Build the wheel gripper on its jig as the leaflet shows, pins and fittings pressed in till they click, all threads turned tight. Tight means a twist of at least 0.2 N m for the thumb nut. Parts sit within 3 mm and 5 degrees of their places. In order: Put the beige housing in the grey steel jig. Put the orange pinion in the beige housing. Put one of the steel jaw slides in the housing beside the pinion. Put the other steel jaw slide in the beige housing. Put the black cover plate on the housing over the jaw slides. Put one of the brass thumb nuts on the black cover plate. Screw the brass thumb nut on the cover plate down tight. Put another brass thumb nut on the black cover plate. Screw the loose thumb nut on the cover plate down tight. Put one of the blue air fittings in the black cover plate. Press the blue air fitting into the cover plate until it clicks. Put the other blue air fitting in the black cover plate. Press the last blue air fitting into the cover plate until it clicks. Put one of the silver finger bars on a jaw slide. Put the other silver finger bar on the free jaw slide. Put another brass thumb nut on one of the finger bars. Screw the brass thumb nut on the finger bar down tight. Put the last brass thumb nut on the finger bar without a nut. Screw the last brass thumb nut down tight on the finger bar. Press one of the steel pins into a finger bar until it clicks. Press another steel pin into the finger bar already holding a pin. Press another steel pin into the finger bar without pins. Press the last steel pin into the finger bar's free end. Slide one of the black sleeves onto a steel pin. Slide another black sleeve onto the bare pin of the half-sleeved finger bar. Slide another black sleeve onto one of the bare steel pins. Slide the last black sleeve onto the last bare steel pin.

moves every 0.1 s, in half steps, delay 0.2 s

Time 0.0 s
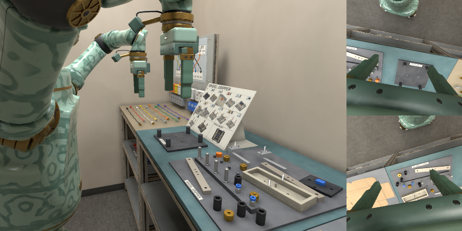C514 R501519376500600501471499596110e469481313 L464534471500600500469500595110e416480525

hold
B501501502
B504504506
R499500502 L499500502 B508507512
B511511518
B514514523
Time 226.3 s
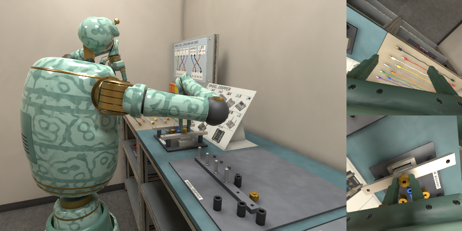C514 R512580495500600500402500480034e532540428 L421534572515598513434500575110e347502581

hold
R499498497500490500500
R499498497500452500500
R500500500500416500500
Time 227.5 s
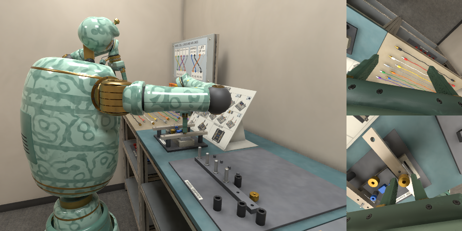C514 R512580495500600499514499401031e533529427 L421534572515598513434500575110e347502581

R501498498500394500500
R500498500500396500500
R500498500500396500500
R500500500500396500500
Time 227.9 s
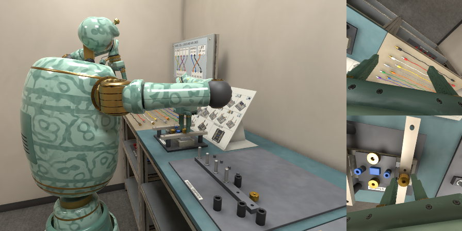C514 R512580495500600499580500440031e533524427 L421534572515598513434500575110e347502581

R501500498499396502500
R499498497499394502500
R498498499500394500500
R498498499500396500500
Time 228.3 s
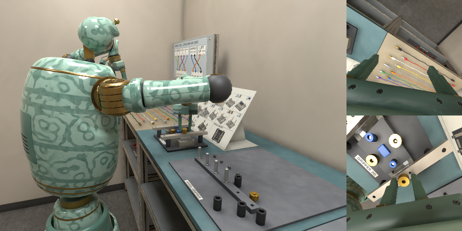C514 R512580495500600499599501514031e533520426 L421534572515598513434500575110e347502581

R500500500500396500500
R500498500500394500500
R499498497499394502500
R499498497499396502500
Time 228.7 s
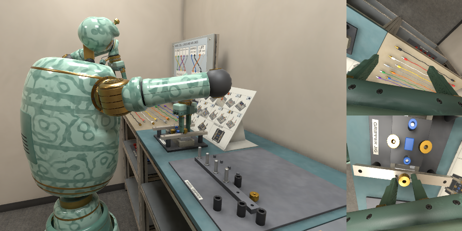C514 R512580495500600500552500585031e532516427 L421534572515598513434500575110e347502581

R500500500500396500500
R500500500500404500500
R500500500500442500500
hold
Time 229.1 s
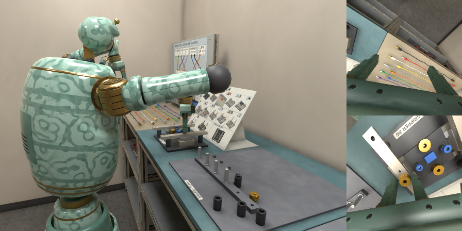C514 R512580495500600500489500599031e532513427 L421534572515598513434500575110e347502581

R498498499500498500500
hold
R500498500500500500469
hold
hold
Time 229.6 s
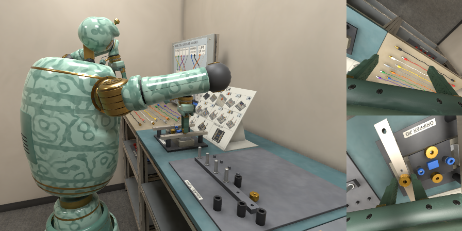C514 R512580495500600500480500598029e531513427 L421534572515598513434500575110e347502581

hold
R499500497500510500500
R499500497500548500500
R498500499500586500500
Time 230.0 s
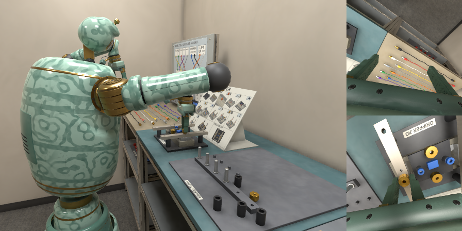C514 R512580495500600500481500598024e531513427 L421534572515598513434500575110e347502581

R500500500500602500500
R500500500500604500500
R500500500500606500500
R500500500501606498500
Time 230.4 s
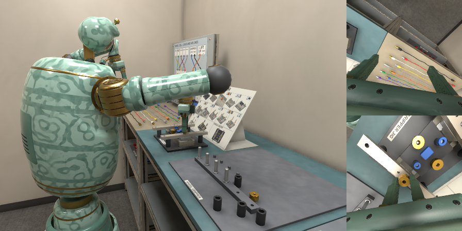C514 R512580495500600499541501591024e532516427 L421534572515598513434500575110e347502581

R500500500501604498500
R500500500501604498500
R500500500501604498500
R500500500501606498500
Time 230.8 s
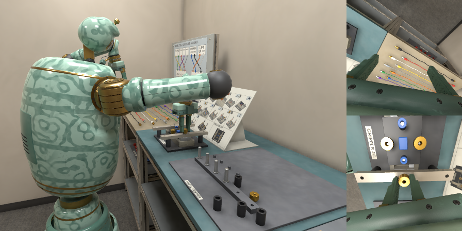C514 R512580495499600499594501535024e533520426 L421534572515598513434500575110e347502581

R500500500501606498500
R500500500501604498500
R500500500501604498500
R500500500501604498500
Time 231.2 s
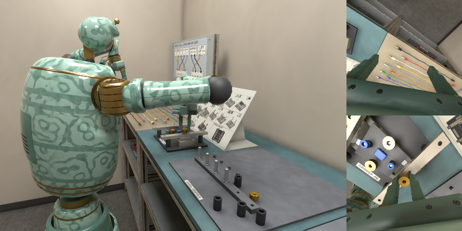C514 R512580495499600499591500459024e533524426 L421534572515598513434500575110e347502581

R500500500501606498500
R500500500500606500500
R500500500500604500500
R500500500500604500500
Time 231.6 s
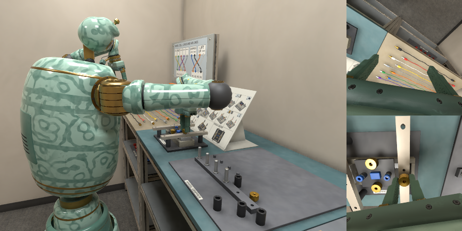C514 R512580495499600500535500406024e533528426 L421534572515598513434500575110e347502581

R500500500500606500500
R500498500500606500500
R500498500500604500500
R498498499500604500500
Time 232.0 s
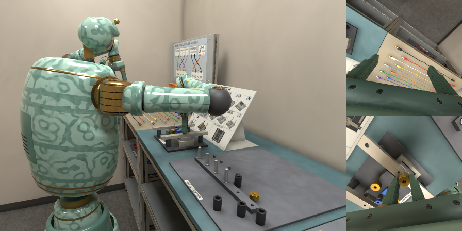C514 R512580495500600500459500409024e533533427 L421534572515598513434500575110e347502581

R498498499500604500500
R497498501500594500500
R497498501500558500500
hold
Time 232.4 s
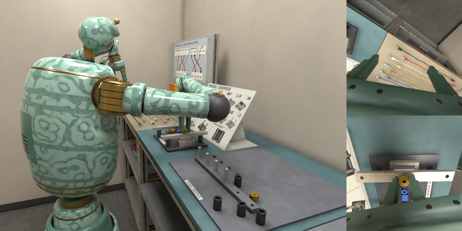C514 R512580495500600500407500463024e532538428 L421534572515598513434500575110e347502581

R500498500
hold
R500498500500500500510
R500498500500500500507
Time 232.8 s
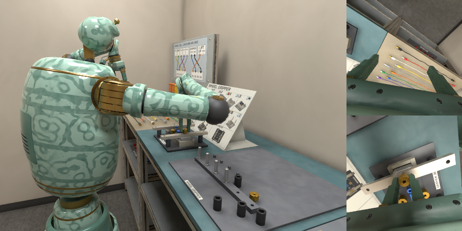C514 R512580495500600499402500479024e532539428 L421534572515598513434500575110e347502581

hold
hold
R499500497500490500500
R499500497500452500500
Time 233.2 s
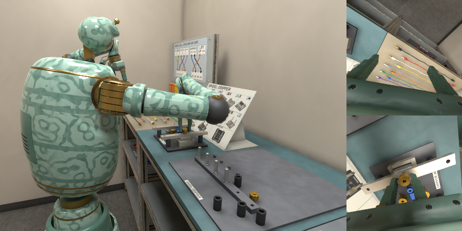C514 R512580495500600499402500480031e532539428 L421534572515598513434500575110e347502581

R498500499500414500500
R500498500500398500500
R500498500500396500500
R500498500500396500500
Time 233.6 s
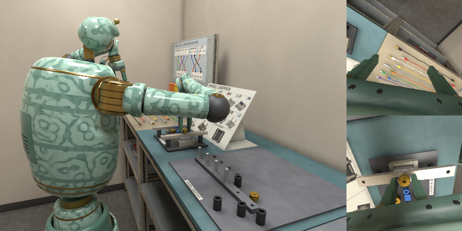C514 R512580495500600499420499440031e533535427 L421534572515598513434500575110e347502581

R499498497500394500500
R499500497500394500500
R500500500500396500500
R500498500500396500500
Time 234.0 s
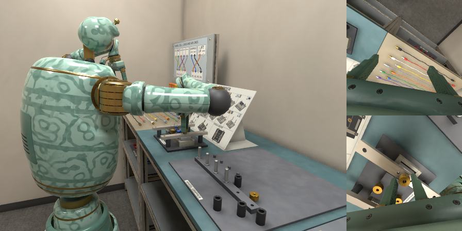C514 R512580495500600499486499401031e533530427 L421534572515598513434500575110e347502581

R501498498500396500500
R499498497500394500500
R498498499500394500500
R500500500499396502500
